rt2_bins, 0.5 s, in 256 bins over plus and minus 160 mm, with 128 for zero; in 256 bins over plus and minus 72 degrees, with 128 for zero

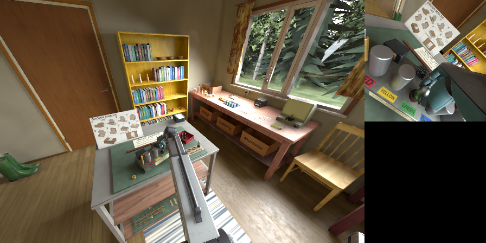R 704 -225 119, 1 0 -100, 100 9 0, 16, tips 14 30 122, 24 59 122, 6 62 123, -8 28 64, -17 31 56. Base. Camera 24 114 798, 67 -54 -51, -63 -78 0

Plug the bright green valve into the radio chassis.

0 128 128 119 128 128 128 254 129 134 124 127 125 126 127 124 126 128 128 128 129 128 127 128 128 128
